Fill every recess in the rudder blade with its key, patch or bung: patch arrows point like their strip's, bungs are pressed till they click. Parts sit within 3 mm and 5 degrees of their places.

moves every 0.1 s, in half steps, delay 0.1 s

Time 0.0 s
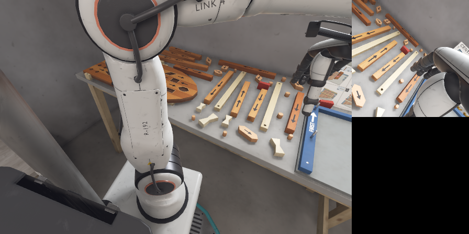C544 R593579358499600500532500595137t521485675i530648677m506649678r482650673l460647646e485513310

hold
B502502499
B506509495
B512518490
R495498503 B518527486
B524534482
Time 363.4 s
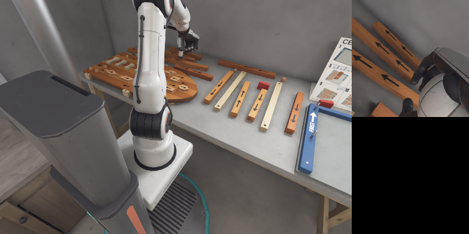C544 R512621515498600500545501589020t524538654i524595656m509562605r486557594l470555585e484521388

R581498481499538498500
R581498481499538498500
R583498482500538496500
R582498483500536496500
R580498484499536498500
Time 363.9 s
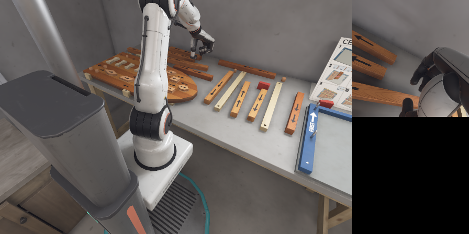C544 R535621511498600500574501568020t524538654i524595656m509562605r486557594l470555585e488522390

R582498483499538498500
R582498483498538497500
R581498481498536497500
R581498481501536497500
R582500483501538497500
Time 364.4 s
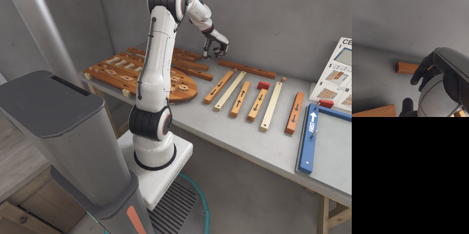C544 R557621506499600500592501539019t524538654i524595656m509562605r486557594l470555585e493526396

R580500484499538498500
R582502483499538498500
R582508483499536498500
R577518483499534498500
R565530487499530498500
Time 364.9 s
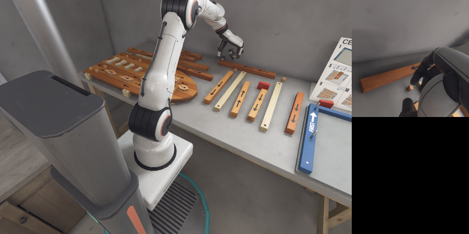C544 R579622502499600501600501504019t524538654i524595656m509562605r486557594l470555585e502534404

R547536489499522498500
R526528493499512498500
R511514498
R502504499501502497500
hold
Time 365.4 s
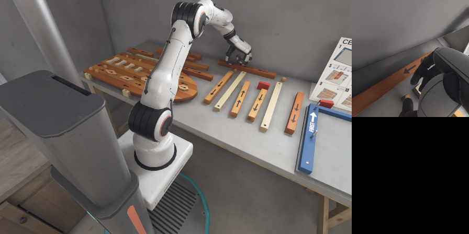C544 R590629500499600500599501486019t524538654i524595656m509562605r486557594l470555585e508542410

hold
hold
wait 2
R500496496
hold
hold
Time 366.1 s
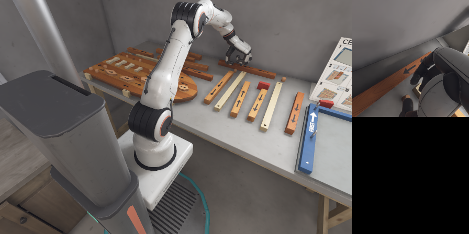C544 R590629500500600500599500486019t524538654i524595656m509562605r486557594l470555585e508542410

hold
R499500498500498500500
R500498496500496500500
R499498491500494500500
R499498487500492500500
R499500487500490500500
